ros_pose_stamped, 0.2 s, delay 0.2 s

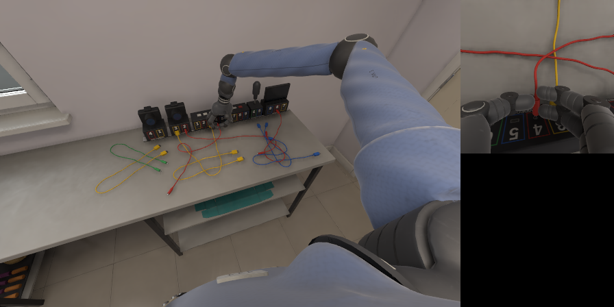R 898 -215 46, 11 19 -98, 7 98 19, 3, tips 0 -15 158, 15 8 161, -15 13 160. Base. Head -19 49. Camera 132 -31 719, 62 -21 -76, -32 -95 0
pose: {position: {x: 0.8984, y: -0.2146, z: 0.0461}, orientation: {x: 0.038, y: 0.993, z: 0.095, w: 0.052}}
gripper: {position: 0.0030}
thumb: {thumb_x: 0.0000, thumb_y: -0.0153, thumb_z: 0.1584}
index: {index_x: 0.0152, index_y: 0.0079, index_z: 0.1607}
middle: {middle_x: -0.0152, middle_y: 0.0126, middle_z: 0.1602}
base: {forward: 0.0000, left: 0.0000, turn_left: 0.000}
head: {pan: -0.325, tilt: 0.851}

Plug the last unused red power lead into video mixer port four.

pose: {position: {x: 0.9025, y: -0.2158, z: 0.0425}, orientation: {x: 0.029, y: 0.994, z: 0.091, w: 0.054}}
gripper: {position: 0.0000}
thumb: {thumb_x: 0.0000, thumb_y: -0.0119, thumb_z: 0.1567}
index: {index_x: 0.0152, index_y: 0.0045, index_z: 0.1589}
middle: {middle_x: -0.0152, middle_y: 0.0103, middle_z: 0.1588}
